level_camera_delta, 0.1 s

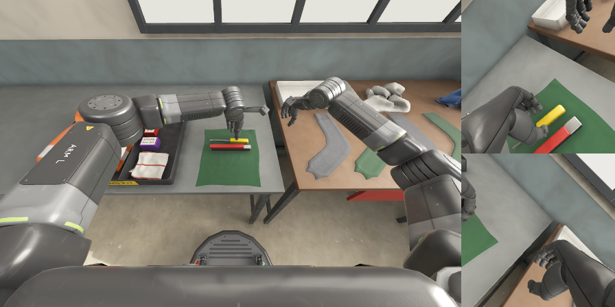R 247 468 509, 0 100 0, -22 0 97, 36, tips 15 21 124, 21 72 125, 4 72 125, -13 73 122, -28 75 110. L 29 505 458, -2 98 -19, -14 -19 -97, 29, tips 15 -25 124, 21 -69 126, 4 -69 125, -13 -69 122, -28 -71 109. Base. Head 0 52. Camera 559, 0 82 57, 100 0 0

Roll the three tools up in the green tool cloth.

R498500500500500500502t500498500i500502500m500502500r500502500l500502500 L498499501500500500503t500502500i500497500m500497500r500497500l500497500
